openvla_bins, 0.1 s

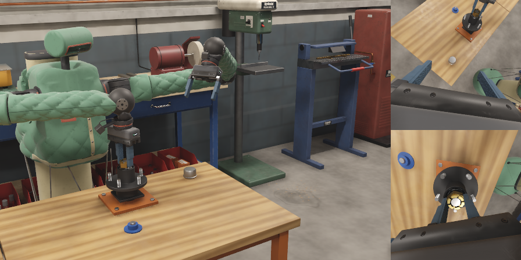R -237 106 1504, 2 95 30, -78 -17 60, 36. L 18 -134 1729, -28 93 -24, -85 -13 50, 110. Base. Camera 1515, -2 -95 -30

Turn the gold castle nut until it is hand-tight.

128 128 128 128 132 129 117 128 128 128 128 128 128 255 128 128 128
